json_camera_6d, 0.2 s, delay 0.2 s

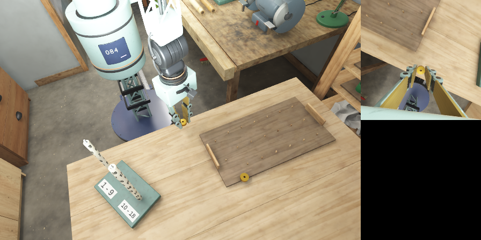R 8 0 888, 12 58 81, -77 57 -29, 29. Camera 805, -12 -57 -81
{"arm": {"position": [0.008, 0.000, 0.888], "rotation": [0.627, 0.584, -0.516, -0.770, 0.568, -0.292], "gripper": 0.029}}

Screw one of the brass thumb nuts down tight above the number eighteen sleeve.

{"arm": {"position": [-0.025, -0.003, 0.806], "rotation": [0.809, 0.419, -0.412, -0.575, 0.708, -0.410], "gripper": 0.000}}
